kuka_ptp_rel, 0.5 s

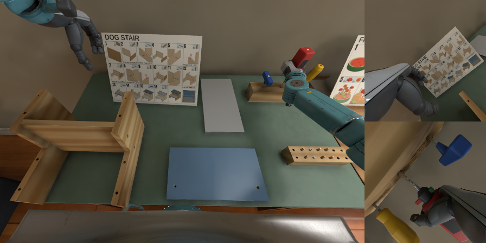R joints 55 42 -59 60 -40 -39 22, 700 -510 972, 47 -88 -5, 88 47 1, 0, tips 29 26 126, 20 39 106, 5 31 95. L joints 77 48 -43 118 60 -105 51, 494 244 1137, -1 0 -100, -100 -1 1, 59, tips 16 -9 124, 21 -83 125, 4 -83 125. Torso joints 325. Base. Camera 133 1 1369, 56 1 -83, 2 -100 0

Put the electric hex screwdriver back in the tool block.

R: PTP_REL {A1 -1.13, A2 -3.56, A3 0.10, A4 -6.53, A5 -6.61, A6 1.18, A7 6.42}
L: GRIP(58.6)
